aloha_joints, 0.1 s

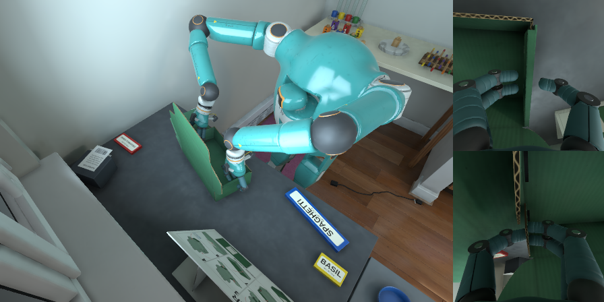R joints 85 73 -93 124 49 -60 -2, 467 -232 49, 44 2 -90, 3 100 3, 0, tips 0 -10 129, 12 5 130, -12 5 130. L joints 115 36 -114 97 104 -57 -17, 443 58 56, 0 6 -100, 5 100 6, 29, tips 0 24 129, 12 -23 130, -12 -23 130. Torso joints 468. Base. Camera 752 444 838, -36 -53 -77, -83 56 1
[1.999, 0.623, -1.982, 1.698, 1.810, -0.990, -0.289, 0.23, 0.000, 0.024, 0.129, 0.012, -0.023, 0.130, -0.012, -0.023, 0.130, 1.478, 1.271, -1.619, 2.168, 0.856, -1.039, -0.037, 0.00, 0.000, -0.010, 0.129, 0.012, 0.005, 0.130, -0.012, 0.005, 0.130, 0.468, 0.000, 0.000, 0.000]

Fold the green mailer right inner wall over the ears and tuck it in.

[1.988, 0.751, -1.954, 1.774, 1.831, -0.887, -0.355, 0.24, 0.000, 0.024, 0.130, 0.012, -0.023, 0.130, -0.012, -0.023, 0.130, 1.476, 1.270, -1.619, 2.165, 0.858, -1.037, -0.037, 0.00, 0.000, 0.000, 0.123, 0.012, -0.008, 0.120, -0.012, -0.003, 0.125, 0.468, 0.000, 0.000, 0.000]
